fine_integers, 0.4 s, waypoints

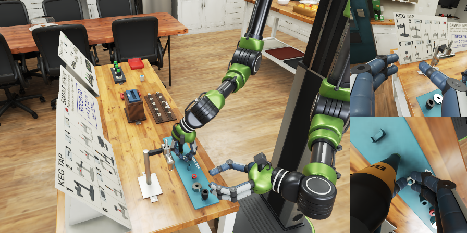R 512 47 28, -1 0 -100, -91 42 1, 5, tips 0 -11 145, 12 11 146, -12 11 147. L 515 330 204, 92 -34 -18, -34 -94 0, 36, tips 0 27 145, 12 -26 147, -12 -26 146. Base. Camera 738 747 735, -22 -79 -57, -96 28 -1
51154,4674,2821,16869,-26462,-73,466,0,-1068,14537,1151,1149,14628,-1151,1067,14695,51511,33050,20442,22140,-3913,18543,3577,0,2675,14538,1152,-2602,14692,-1151,-2622,14644,0,0,0

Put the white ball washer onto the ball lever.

51769,5522,8381,17085,-26307,-68,0,0,-368,14260,1152,462,14443,-1151,377,14401,51512,33055,20449,22139,-3913,18543,3602,0,2719,14538,1151,-2668,14629,-1151,-2601,14644,4,7,0
